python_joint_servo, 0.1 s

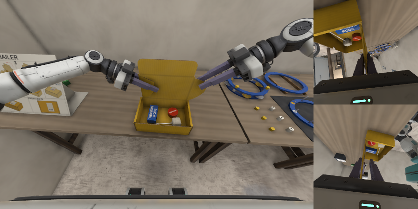R joints 100 63 -95 93 135 -66 114, 498 -185 987, 9 74 -67, -100 5 -8, 30. L joints 84 40 -89 83 143 -52 101, 523 5 940, -3 -88 -47, 99 -9 11, 11. Torso joints 286. Base. Head 0 49. Camera 149 0 1252, 66 0 -75, 0 -100 0
right.servo_j([1.751, 1.103, -1.655, 1.631, 2.360, -1.157, 1.986])
right.gripper.move(0.030)
left.servo_j([1.458, 0.697, -1.555, 1.456, 2.488, -0.904, 1.767])
left.gripper.move(0.011)
torso.move(0.286)
base.move(0.000, 0.000, 0.000)
head.move(0.000, 0.854)

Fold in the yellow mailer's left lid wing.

right.servo_j([1.777, 1.171, -1.629, 1.648, 2.356, -1.181, 1.989])
left.servo_j([1.455, 0.701, -1.554, 1.461, 2.487, -0.894, 1.764])
left.gripper.move(0.000)
base.move(0.000, 0.000, 0.001)
